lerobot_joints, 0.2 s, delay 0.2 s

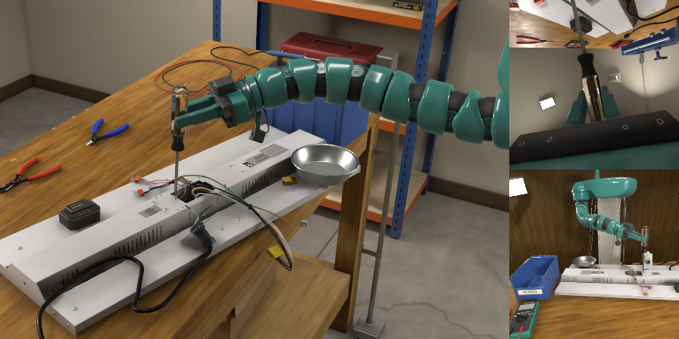R joints -40 28 -5 4 60 -15 -65, 564 585 228, 1 97 -24, -100 1 -3, 25. Torso joints 703. Camera -633 849 808, 82 -28 -49, -31 -95 3
{"j1.pos": -40.0, "j2.pos": 27.6, "j3.pos": -5.2, "j4.pos": 3.8, "j5.pos": 59.6, "j6.pos": -14.9, "j7.pos": -64.8, "grip.pos": 23, "t1.pos": 702.7}

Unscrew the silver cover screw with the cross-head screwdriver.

{"j1.pos": -42.3, "j2.pos": 28.3, "j3.pos": -2.7, "j4.pos": 2.4, "j5.pos": 66.3, "j6.pos": -16.0, "j7.pos": -73.7, "grip.pos": 0, "t1.pos": 702.3}
